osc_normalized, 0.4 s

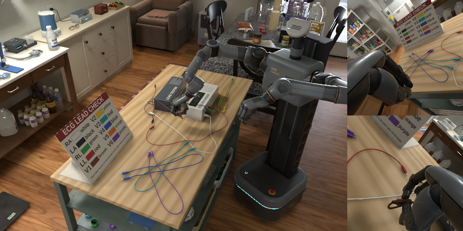R 638 -309 78, 3 9 -100, 79 -61 -3, 0, tips 16 35 107, 25 54 108, 6 45 64, -14 43 56. L 614 142 295, 16 -11 -98, -84 51 -20, 0, tips 15 -42 122, 24 -52 125, 6 -52 125, -13 -52 121. Base. Camera 1585 873 1129, -50 -65 -57, -79 61 0

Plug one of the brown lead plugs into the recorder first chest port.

[-0.101, 0.250, -0.345, 0.001, -0.004, 0.066, 1.00, 0.000, 0.000, 0.000, 0.000, 0.000, 0.000, 0.000, 0.000, 0.000, 0.000, 0.000, 0.000, 0.000, 0.000, 0.000, 0.000, 0.000, 0.000, 1.00, 0.000, 0.000, 0.000, 0.000, 0.000, 0.000, 0.000, 0.000, 0.000, 0.000, 0.000, 0.000, 0.000, 0.000, -0.001]
